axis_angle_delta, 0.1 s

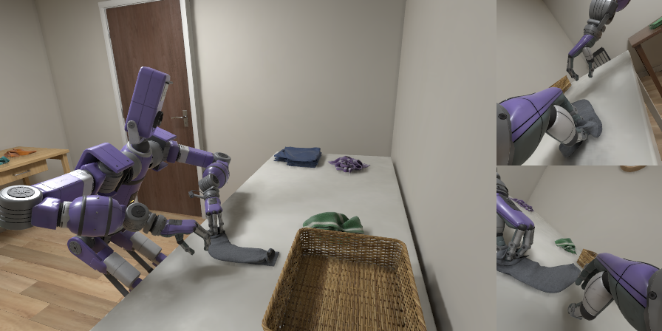R 460 -275 853, 38 14 -91, 85 33 41, 36, tips 15 21 125, 21 72 125, 4 73 125, -13 73 121. L 442 -92 800, 18 -33 -93, -42 83 -38, 0, tips 15 -34 125, 22 -49 125, 6 -49 125, -12 -47 121. Base. Camera 838 -1069 1393, -23 93 -30, 97 23 -5

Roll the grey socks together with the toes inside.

right position: 0.0 0.0 0.0; gripper: 3.7; thumb: 0.0 0.0 0.0; ring: 0.0 0.0 0.0
left position: 0.0 -0.1 0.1; rotation: 0.66 0.75 0.02 0.7; thumb: 0.5 -4.3 -2.3; index: -0.4 2.5 -1.3; middle: -0.1 1.1 -0.7; ring: 0.0 0.0 0.0
base: 0.0 0.0 0.0
